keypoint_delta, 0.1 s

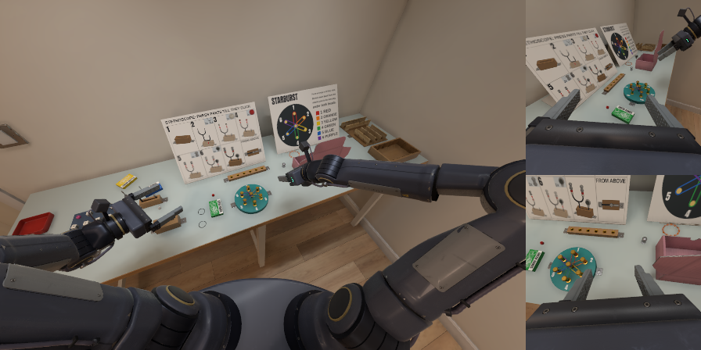R 102 520 464, -39 72 58, 83 0 56, 70. L -302 469 315, 59 24 78, 77 12 -62, 110. Base. Camera 673, 0 75 66, 100 0 0

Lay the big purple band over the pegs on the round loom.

done
